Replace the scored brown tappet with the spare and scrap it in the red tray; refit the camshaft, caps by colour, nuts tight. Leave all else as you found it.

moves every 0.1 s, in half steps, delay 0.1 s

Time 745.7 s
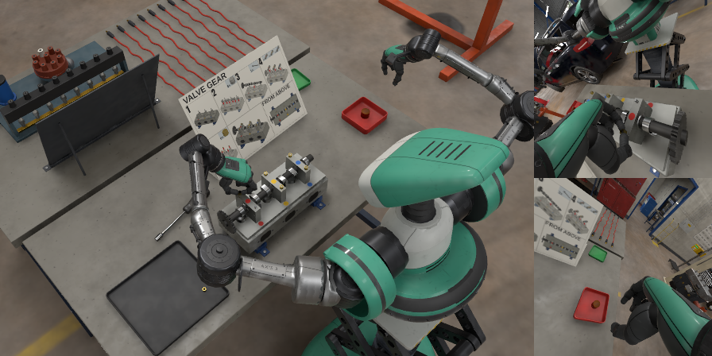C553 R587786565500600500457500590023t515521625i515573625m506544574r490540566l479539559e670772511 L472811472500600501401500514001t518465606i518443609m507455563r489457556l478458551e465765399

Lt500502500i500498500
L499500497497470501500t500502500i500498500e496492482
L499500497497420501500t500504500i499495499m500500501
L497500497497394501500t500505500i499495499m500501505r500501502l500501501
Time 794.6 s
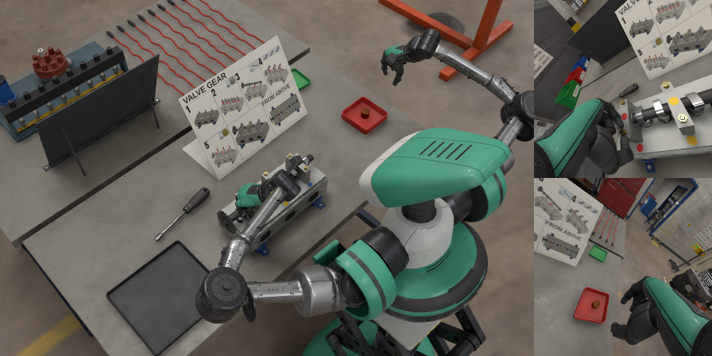C553 R588786565500600500457500590023t515521625i515573625m506544574r490540566l479539559e670772511 L482810459501600501596499472008t518469606i518437608m506457574r490460566l479461560e468752374

L504500500497386501500
L504498500497386501500t499495500i500505500e528448607
L506500500497386501500e542436593
L504498501497398503500t500496500i500506499e539452572
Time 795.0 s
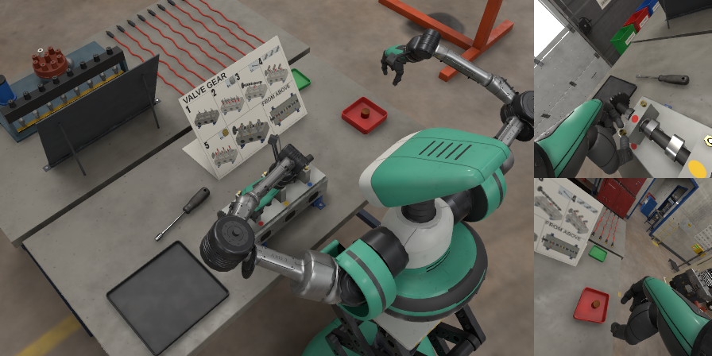C553 R587786565500600500457500590023t515521625i515573625m506544574r490540566l479539559e670772511 L483811459500600501585499552003t517466606i518440608m506457574r490460566l479461560e474740396

L504498501497418501500t501503500i501506500e532468551
L502498501498432499500i501505500e523480534
L502498501498440499500t500500499i500502498e537462531
L502500501500460500500t500495498i500504496m500500497r500499498l500500498e540456524
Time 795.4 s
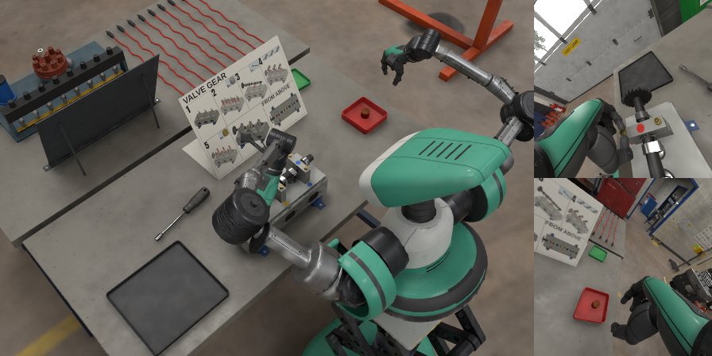C553 R587786565500600500457500590023t515521625i515573625m506544574r490540566l479539559e670772511 L483811459500600499546501589003t518468606i519444608m506457574r490460566l479461560e481734405

Lt500492497i501506496r500500497l500500497
Lt501495498i501505497m500500497r500500497l501500497
Lt501495498i502508496m500500497r500500497l501499497
L500498500500504500500t501494498m500500497r500500497
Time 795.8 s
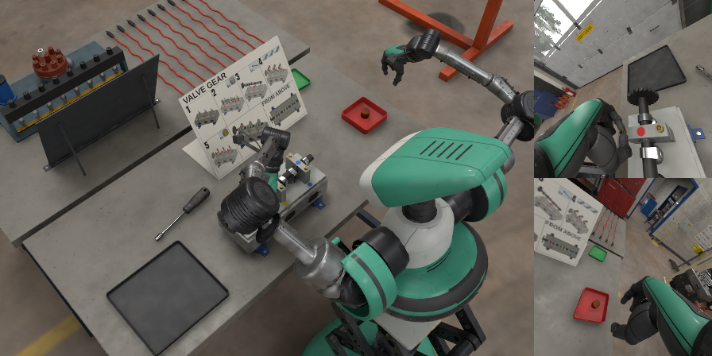C553 R588786565500600500457500590023t515521625i515573625m506544574r490540566l479539559e670772511 L484811459500600500540500592000t518465605i519444608m506457570r490460562l479461556e484730407

L498498499500538500500t500494498m500500497r500500497l500500498
L498498499500582500500t500493497i501508495m500500497r500500497l500500498e500488466
L497498497500606500500m500500497l500500498
L497498497500612500500i501508496m500500497r500499498l500499498e468518426
